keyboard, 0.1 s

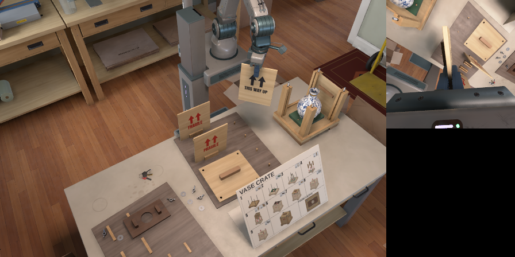R 222 900 1041, -1 100 -1, -35 -1 -94, 6. Base. Camera 1361, -4 77 64, 100 5 0

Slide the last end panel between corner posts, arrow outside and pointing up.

> d23 w5 e5 x6
